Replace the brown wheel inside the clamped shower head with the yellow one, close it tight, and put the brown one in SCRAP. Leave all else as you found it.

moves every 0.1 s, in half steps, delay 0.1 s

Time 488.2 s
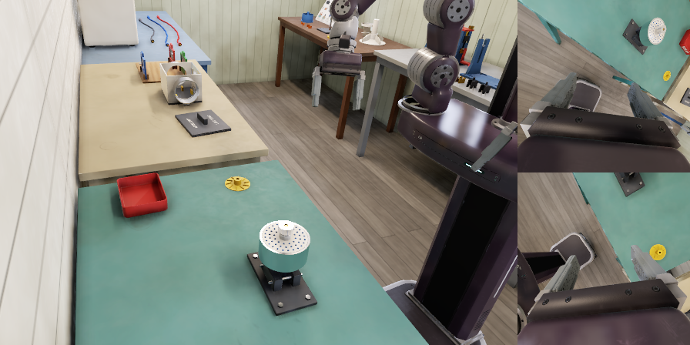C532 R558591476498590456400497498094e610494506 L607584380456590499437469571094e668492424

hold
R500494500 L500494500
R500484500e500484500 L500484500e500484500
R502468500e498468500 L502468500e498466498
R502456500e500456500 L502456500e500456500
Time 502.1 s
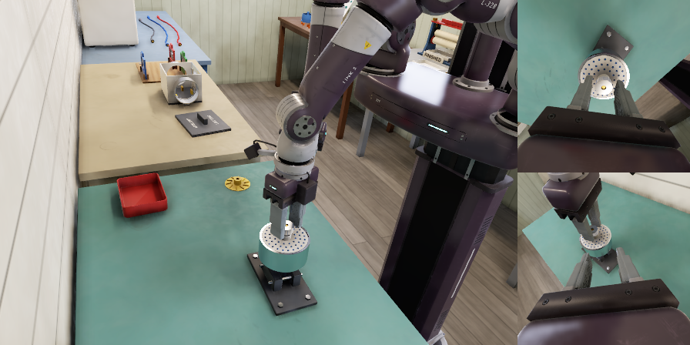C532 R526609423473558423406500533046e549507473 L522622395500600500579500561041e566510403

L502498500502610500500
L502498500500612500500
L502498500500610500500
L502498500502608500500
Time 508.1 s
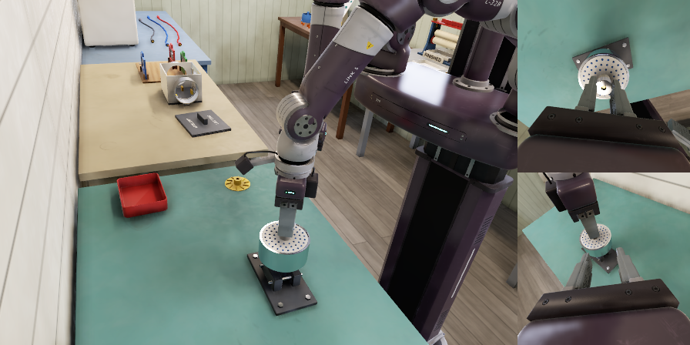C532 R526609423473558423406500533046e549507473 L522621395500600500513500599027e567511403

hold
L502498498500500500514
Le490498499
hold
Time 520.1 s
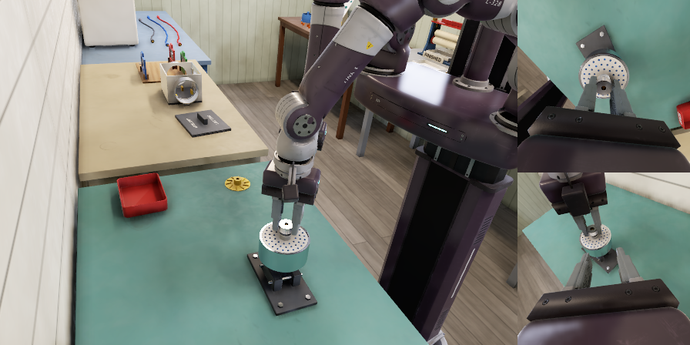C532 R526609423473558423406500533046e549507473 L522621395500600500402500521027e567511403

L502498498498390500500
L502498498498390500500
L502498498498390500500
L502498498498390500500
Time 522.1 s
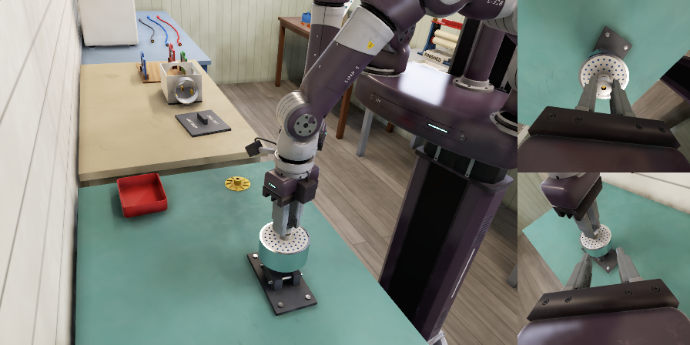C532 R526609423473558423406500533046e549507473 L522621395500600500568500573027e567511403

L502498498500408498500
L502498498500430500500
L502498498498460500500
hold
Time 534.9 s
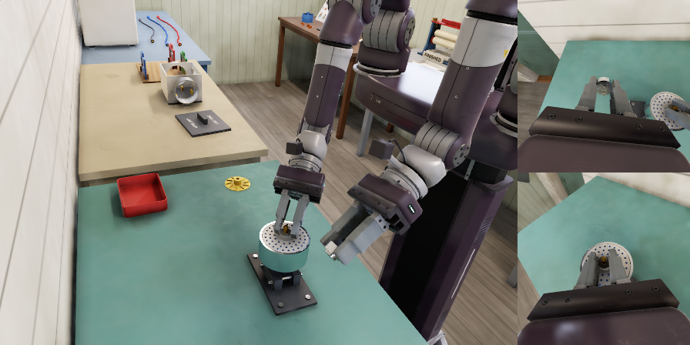C532 R523623393473557423406500533023e552525456 L534599354430557457465525590027e590499389

R502458502
R500448500
R498448504
R483448517
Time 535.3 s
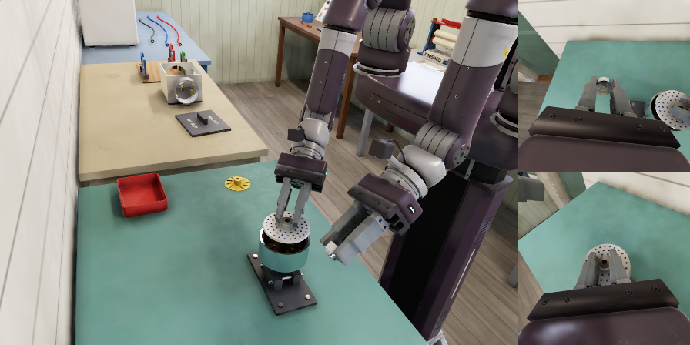C532 R523615393473557423406500533023e554519457 L534599354430557457465525590027e590499389

R465454531500502500500
R446474550
R431494563
R426512568500502500500
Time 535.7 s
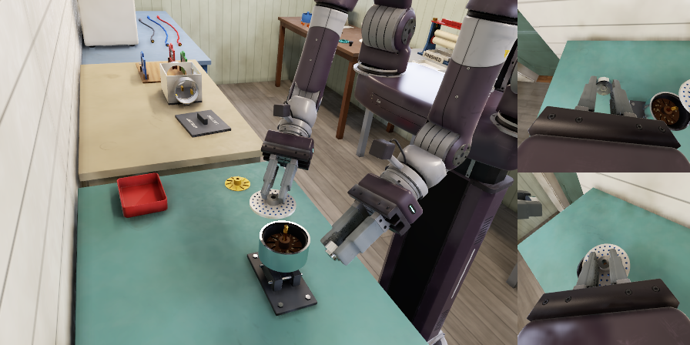C532 R514608401473557423406500534023e551511464 L534599354430557457465525590027e590499389

R429526567
R437546559500504502500
R448564550
R463580537
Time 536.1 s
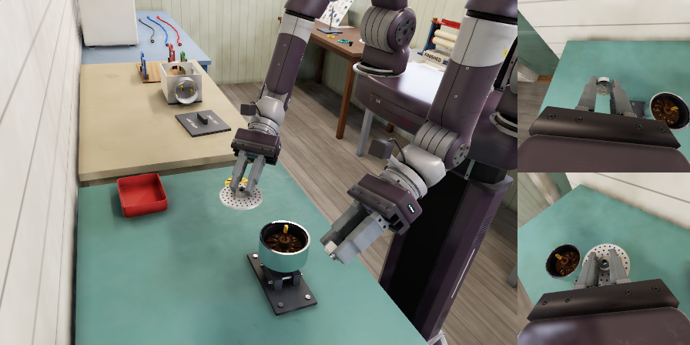C532 R499615414471557423406500535023e539517471 L534599355430557457465525590027e590499389

R476592526502504500500
R489598513 L502498500
R498598506
R502584502500502502500
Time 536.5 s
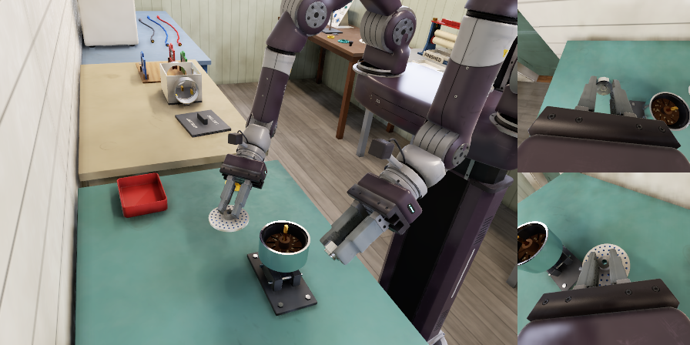C532 R494636419471557424407500536023e531534473 L534598355430557457465525590027e590499389

R504568502
R504552502
R504536500
R504520500
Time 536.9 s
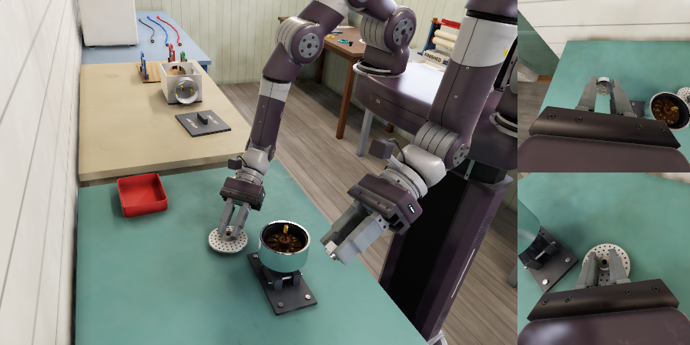C532 R494650419470557424407500537023e529550472 L534598354430557457465525590027e590499389

R502508500500502500519
hold
hold
hold
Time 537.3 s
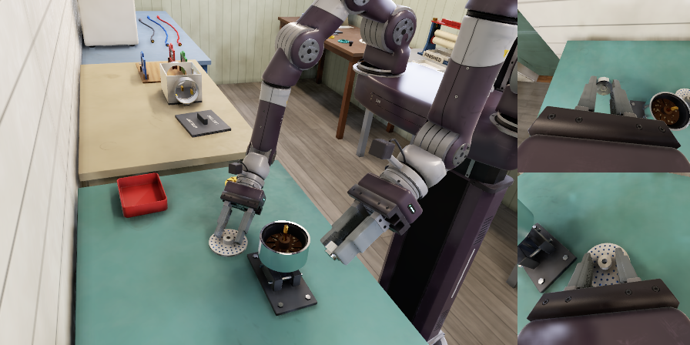C532 R494652419469557424407500537042e529553472 L534598354430557457465525590027e590499389

hold
R502498500
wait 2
R502470500
R506438498502498500500
R517416489
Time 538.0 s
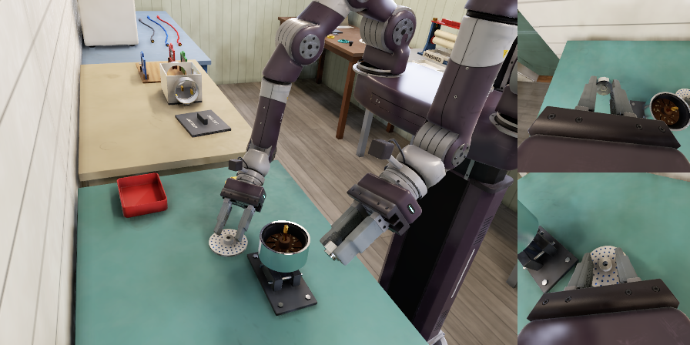C532 R494648419469557424407500537042e530550472 L534599354430557457465525590027e590499389

R530404480502498498500
R542402471504496498500
R553408466504496498500
R563418459502496498500
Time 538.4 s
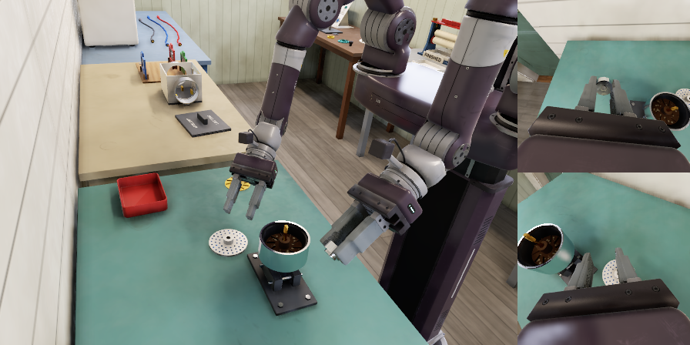C532 R501628414471560425407499536042e535530470 L534599354430557457465525590027e590499389

R572430454502496498500
R580448448502496498500
R582464446502498496500
R568480457502498498500
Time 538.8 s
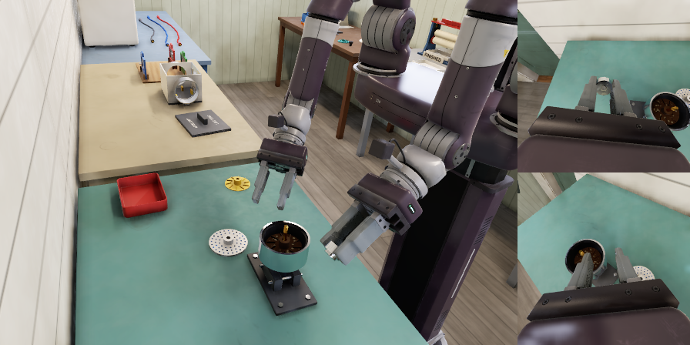C532 R515616406472562426406499534042e548515465 L534599354430557457465525590027e590499389

R547490470
R525496486500498498500
R510500499500498498500
R502500502
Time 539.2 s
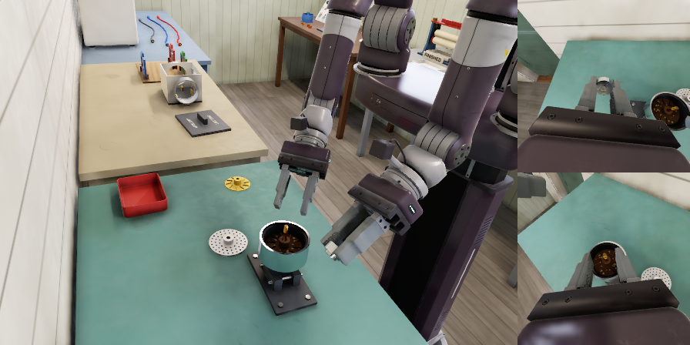C532 R525613399474563427406500534042e556513461 L534599354430557457465525590027e590499389

hold
hold
hold
R499518490500500500496
R496538480500500500495
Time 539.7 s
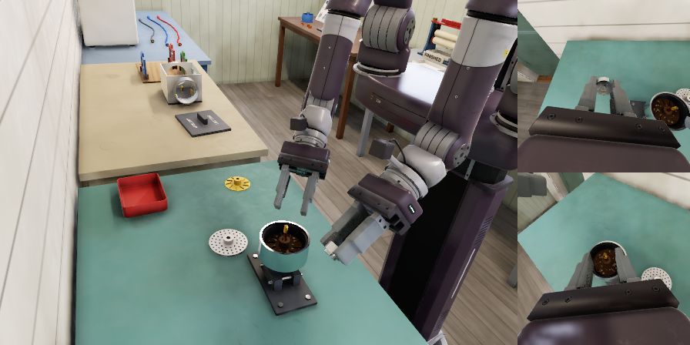C532 R525613399474563427406500533042e556513461 L534599354430557457465525590027e590499389

R494546477
R493544481
R497538488
R498530494
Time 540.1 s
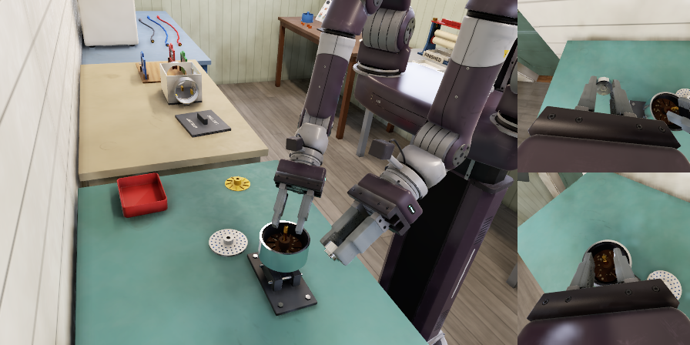C532 R524623394475563427406500533037e553522456 L534599354430557457465525590027e590499389

R500518498
R500508500
R502502502
hold
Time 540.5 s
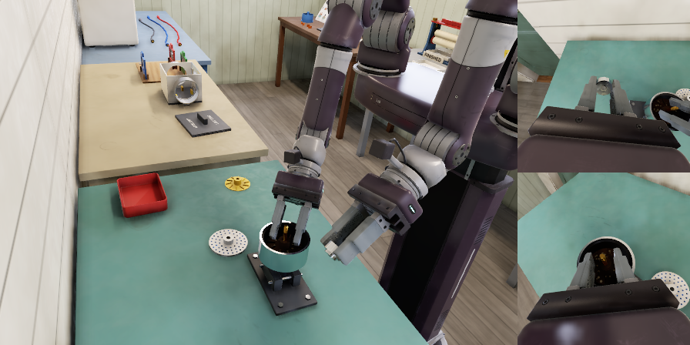C532 R523628393474563427406500533037e552526454 L534599354430557457465525590027e590499389

hold
R502498502500500500463
hold
hold
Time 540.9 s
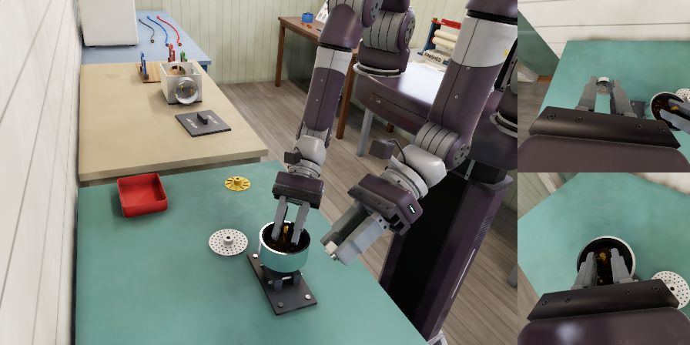C532 R523628393474563427406500533021e552526454 L534599354430557457465525590027e590499389

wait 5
R500498502
hold
hold
hold
R502474502
R502450502
R502440502
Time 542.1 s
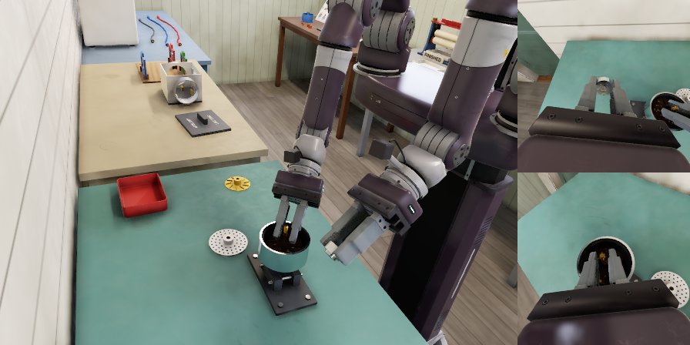C532 R523626393474563427406500533021e553525455 L534599354430557457465525590027e590499389

R500438502
R494434506500502500500
R481434517500504500500
R453456538500506500500
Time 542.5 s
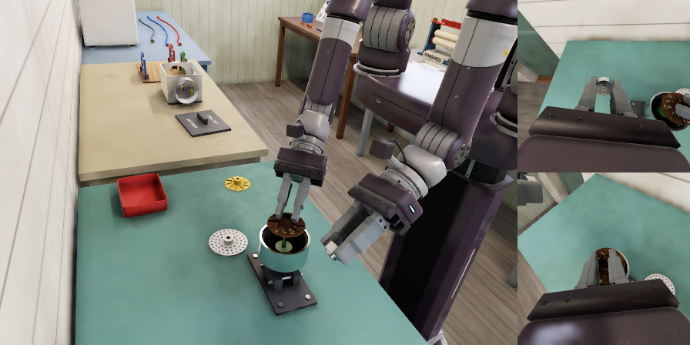C532 R523612394474563427406500534021e555513459 L534599354430557457465525590027e590499389

R429482559500508500500
R416496568500510500500
R414502569500510502500
R416506570500512502500
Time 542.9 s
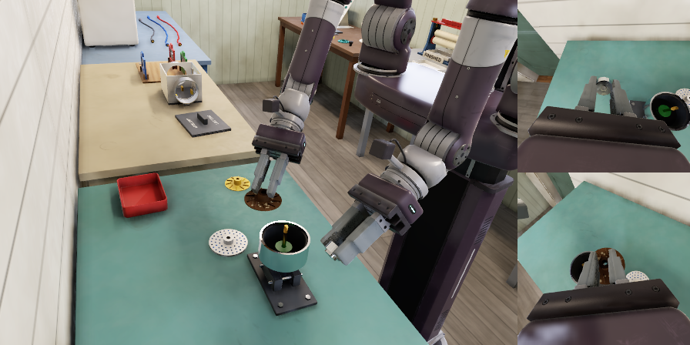C532 R509607404470563428408500539021e549508466 L534599354430557457465525590027e590499389

R416512572500512500500
R416516570500510500500
R418522568500510502500
R418528568502512502500
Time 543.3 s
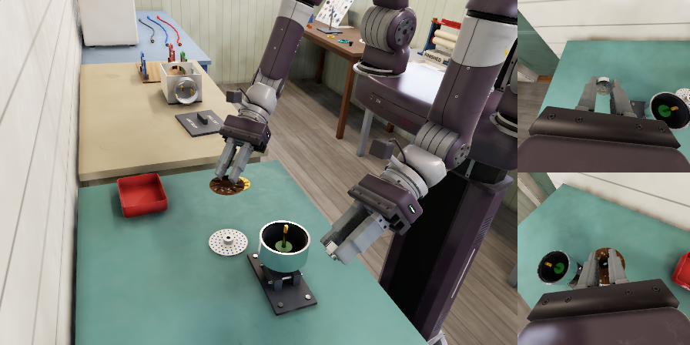C532 R490609419465563430411501545021e538512474 L534598354430557457465525590027e590499389

R420532568502512502500
R423536566500510500500
R423540564500510500500
R423542564500512502500
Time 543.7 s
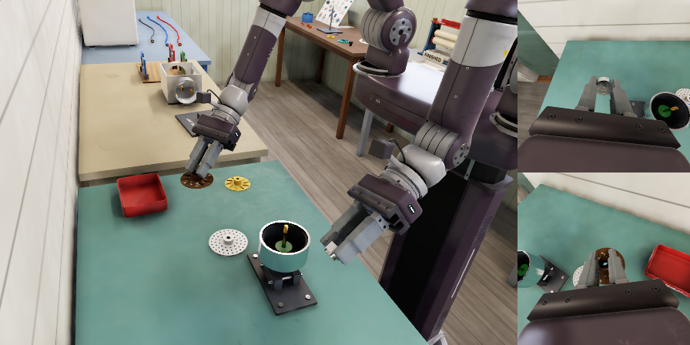C532 R473617433460563433414501551021e528520482 L534598354430557457465525590027e590499389

R425542562502512502500
R427544562502510502500
R425544564500510502500
R427542562500512500500
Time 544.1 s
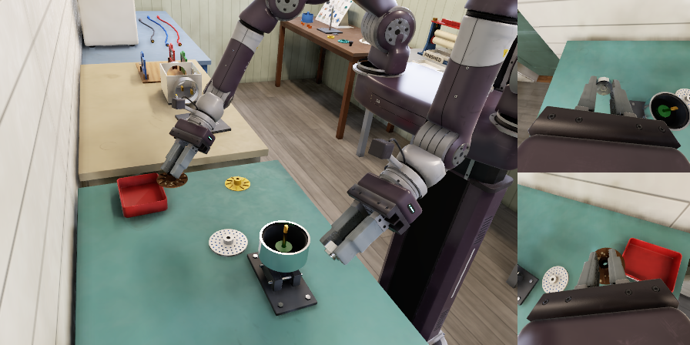C532 R456627447455563436418500557021e519532489 L534598355430557457465525590027e590499389

R431540557502512500500
R446530544502508502500
R466520529500506502500
R483508515
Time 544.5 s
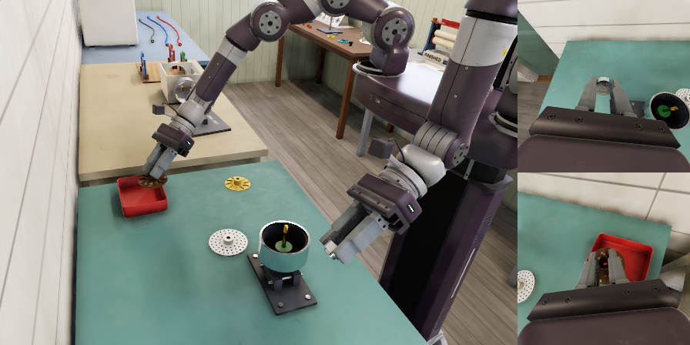C532 R441635459452563439422500563021e513545496 L534598355430557457465525590027e591499389

R496500504
hold
hold
hold
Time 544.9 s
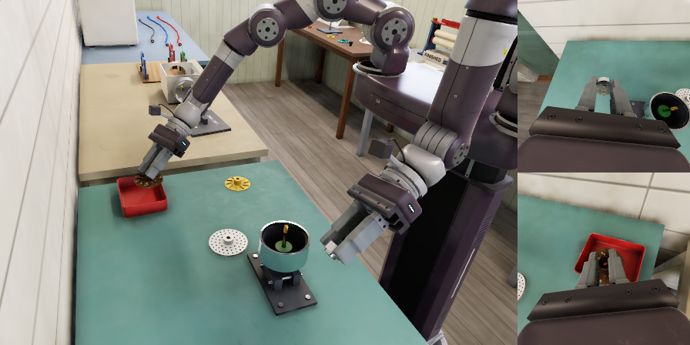C532 R438637461450563440423500564021e512547497 L534598355430557457465525590027e590499389

hold
R504496496
hold
hold
hold
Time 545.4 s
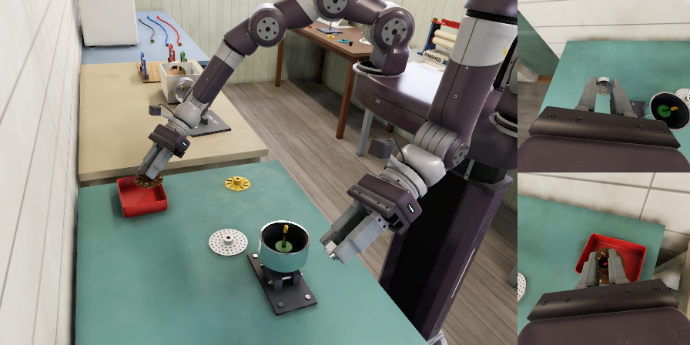C532 R439637460450563440423500564021e512547496 L534598355430557457465525590027e590499389

R483508489
R466520477
R473540482
R491552493
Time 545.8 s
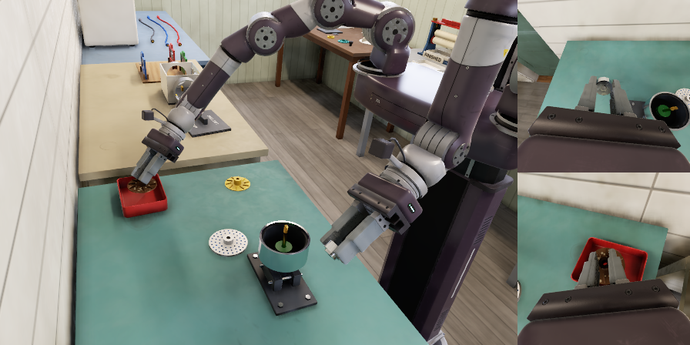C532 R434640457451563440423500564021e511552495 L534598355430557457465525590027e590499389

R500548500
R504534502
R504518500
R502506500500500502516
